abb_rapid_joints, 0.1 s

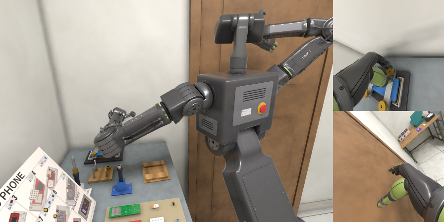R joints 34 144 30 141 -81 115 15, 216 -383 586, 82 -55 -14, -57 -80 -20, 96, tips 15 -12 123, 21 106 124, 4 106 125, -13 107 122, -28 104 102. L joints 28 61 -34 100 37 -67 48, 508 405 59, -1 2 -100, -95 -31 0, 18, tips 15 -31 124, 24 -65 125, 6 -64 125, -10 -40 59, -21 -40 53. Torso joints 434. Base. Camera -529 609 578, 84 -45 -32, -48 -88 -2
T_ROB_R: MoveAbsJ [33.7,143.8,30.4,141.0,-81.2,115.2,15.3], vmax, fine, tool0;
T_ROB_R: g_MoveTo 96.0;
T_ROB_R: Set_thumb [14.9,-12.0,123.1];
T_ROB_R: Set_index [21.1,105.7,124.2];
T_ROB_R: Set_middle [3.9,106.3,125.3];
T_ROB_R: Set_ring [-12.5,106.7,121.6];
T_ROB_R: Set_little [-28.1,104.4,102.2];
T_ROB_L: MoveAbsJ [28.1,60.6,-34.1,100.0,36.9,-66.5,48.2], vmax, fine, tool0;
T_ROB_L: g_MoveTo 18.1;
T_ROB_L: Set_thumb [15.4,-31.4,123.9];
T_ROB_L: Set_index [23.7,-64.8,125.4];
T_ROB_L: Set_middle [6.3,-64.2,124.8];
T_ROB_L: Set_ring [-9.5,-40.1,58.9];
T_ROB_L: Set_little [-21.2,-40.0,53.4];
Set_torso [433.9];
Set_base [0.0,0.0,0.0];

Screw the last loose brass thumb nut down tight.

T_ROB_R: MoveAbsJ [33.6,143.8,30.4,140.7,-81.3,115.2,15.0], vmax, fine, tool0;
T_ROB_L: MoveAbsJ [30.3,66.1,-37.9,95.2,57.5,-51.7,18.7], vmax, fine, tool0;
T_ROB_L: g_MoveTo 3.0;
T_ROB_L: Set_thumb [16.4,-47.4,118.9];
T_ROB_L: Set_index [22.7,-54.8,122.4];
T_ROB_L: Set_middle [6.3,-56.2,121.8];
T_ROB_L: Set_ring [-9.5,-41.1,56.7];
T_ROB_L: Set_little [-21.1,-40.8,52.2];
Set_torso [432.5];
